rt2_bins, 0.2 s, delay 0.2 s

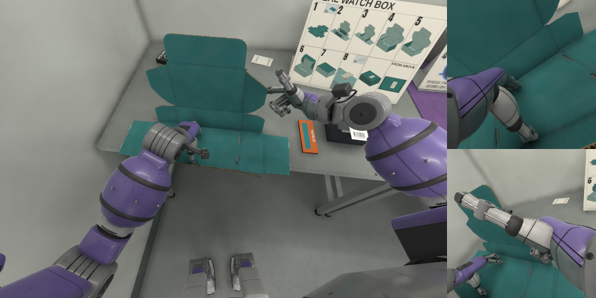R 420 -144 1010, -1 85 -53, 99 -6 -11, 42, tips 123 19 41, 28 112 121, 5 40 64, -10 37 59. L 420 55 866, 2 -1 -100, -98 21 -2, 96, tips 16 7 123, 21 -104 125, 4 -107 125, -13 -107 121. Base. Head -6 60. Camera 102 -7 1388, 50 -5 -87, -10 -99 0

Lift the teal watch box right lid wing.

0 119 131 127 128 128 128 146 128 128 128 128 128 128 128 128 128 128 128 128 128 128 128 128 128 128 0 128 128 128 128 128 128 128 128 128 128 128 128 128 128 128 128 128
